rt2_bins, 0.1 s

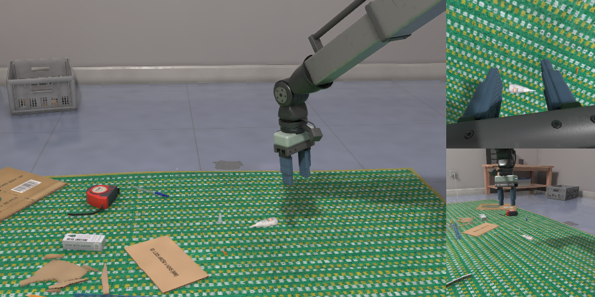R 627 308 238, -5 -11 -99, -52 85 -7, 50. Camera -558 672 806, 92 -14 -38, -14 -99 2

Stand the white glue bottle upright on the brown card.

0 135 130 121 125 130 143 119
